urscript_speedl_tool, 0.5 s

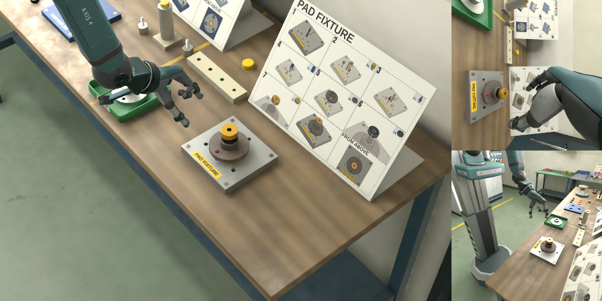R -81 1103 1082, 55 81 -19, 32 0 95, 47, tips 15 4 125, 15 89 126, 6 44 74. Camera 1320, -1 75 66, 100 1 0

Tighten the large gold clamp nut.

halt
